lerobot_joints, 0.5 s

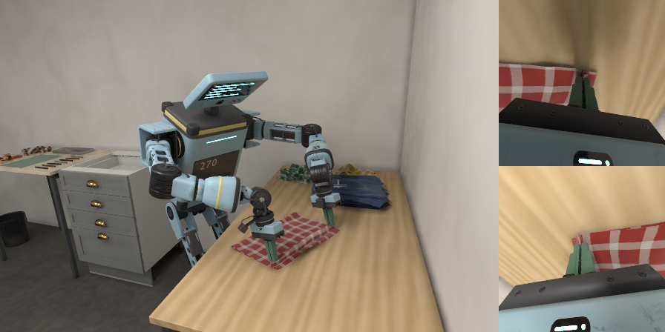R joints 106 30 -100 83 72 -67 -32, 608 -171 853, 27 0 -96, -96 0 -27, 2. L joints 110 29 -105 82 75 -64 -31, 612 170 849, 26 0 -96, 96 0 26, 2. Torso joints 436. Base. Camera 1231 -832 1448, -70 65 -29, 69 72 -5
{"right_j1.pos": 106.5, "right_j2.pos": 30.3, "right_j3.pos": -100.1, "right_j4.pos": 83.5, "right_j5.pos": 71.9, "right_j6.pos": -67.4, "right_j7.pos": -31.7, "right_grip.pos": 2, "left_j1.pos": 109.5, "left_j2.pos": 28.8, "left_j3.pos": -105.5, "left_j4.pos": 81.8, "left_j5.pos": 75.4, "left_j6.pos": -64.1, "left_j7.pos": -31.1, "left_grip.pos": 2, "t1.pos": 436.4, "forward.pos": 0.0, "left.pos": 0.0, "turn_left.pos": 0.0}

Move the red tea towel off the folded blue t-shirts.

{"right_j1.pos": 105.8, "right_j2.pos": 26.1, "right_j3.pos": -98.0, "right_j4.pos": 72.9, "right_j5.pos": 82.1, "right_j6.pos": -72.9, "right_j7.pos": -41.1, "right_grip.pos": 1, "left_j1.pos": 109.0, "left_j2.pos": 24.7, "left_j3.pos": -104.6, "left_j4.pos": 71.2, "left_j5.pos": 86.8, "left_j6.pos": -69.2, "left_j7.pos": -41.5, "left_grip.pos": 0, "t1.pos": 436.8, "forward.pos": 0.1, "left.pos": 0.0, "turn_left.pos": 0.0}
